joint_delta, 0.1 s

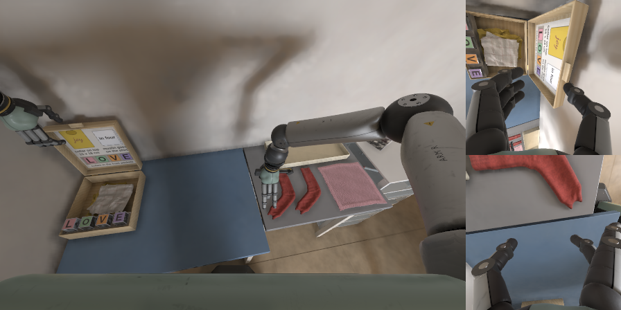R joints 88 25 -124 93 -53 0 -29, 499 -136 948, -3 6 -100, -99 -11 3, 90, tips 0 -54 145, 23 99 132, 0 53 146, -23 103 129. L joints 93 78 -79 78 -82 -5 -83, 564 612 1230, 36 5 -93, 92 13 36, 66, tips 0 44 146, 23 -40 147, 0 -40 147, -23 -40 147. Torso joints 934. Base. Head 0 52. Camera 131 2 1653, 61 0 -79, 0 -100 0

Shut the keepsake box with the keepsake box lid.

R501501500502500499501501t500500500i500504496m500500500r500500500 L503495502495499494499496t500500499i500501500m500501500r500501500 B500500500 E500500
